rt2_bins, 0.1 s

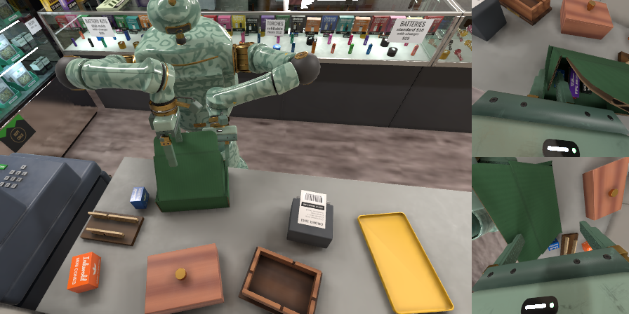R 557 -12 1076, 25 -1 -97, 97 0 25, 110. L 528 111 952, 77 -2 -64, -3 -100 -1, 22. Base. Camera 1032 159 1601, -63 0 -78, 7 100 -6

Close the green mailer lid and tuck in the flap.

0 128 128 128 128 128 128 0 126 128 128 128 131 129 204 128 128 128
